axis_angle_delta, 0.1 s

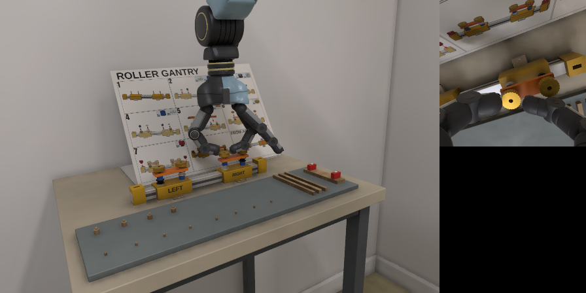R 738 -443 69, 0 0 -100, -96 -29 0, 23, tips 0 -25 158, 30 121 160, 0 22 160, -30 119 162. Camera 618 261 272, 18 -95 -26, -98 -17 -5

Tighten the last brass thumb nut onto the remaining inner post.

position: 0.2 0.0 0.1; rotation: 0.01 0.02 1.00 23.5; gripper: 2.2; thumb: 0.0 0.1 0.0; index: 0.0 0.3 -0.3; middle: 0.0 0.0 0.0; ring: 0.0 0.6 -0.4
